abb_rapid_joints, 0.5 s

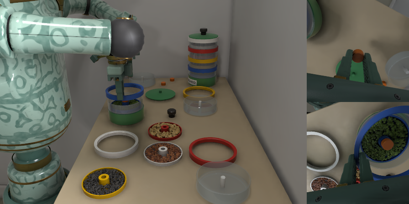R joints 90 -5 -100 101 -128 99 -96, 311 93 939, 1 0 -100, 13 99 0, 8. L joints 81 81 -91 133 106 -95 88, 328 339 942, 0 0 -100, -12 99 0, 22. Torso joints 351. Base. Camera 432 -853 1324, -1 92 -40, 100 -1 -4
T_ROB_R: MoveAbsJ [90.2,-4.9,-100.2,101.2,-128.5,98.7,-95.5], vmax, fine, tool0;
T_ROB_R: g_MoveTo 8.2;
T_ROB_L: MoveAbsJ [80.9,81.1,-91.3,132.5,105.6,-95.4,88.5], vmax, fine, tool0;
T_ROB_L: g_MoveTo 21.8;
Set_torso [350.8];
Set_base [0.0,0.0,0.0];

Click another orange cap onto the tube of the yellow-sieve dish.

T_ROB_R: MoveAbsJ [89.1,-5.1,-101.3,101.0,-129.4,97.7,-94.9], vmax, fine, tool0;
T_ROB_R: g_MoveTo 5.5;
T_ROB_L: MoveAbsJ [80.9,81.1,-91.3,132.5,105.6,-95.3,88.6], vmax, fine, tool0;
T_ROB_L: g_MoveTo 0.0;
Set_base [-0.1,0.0,0.0];
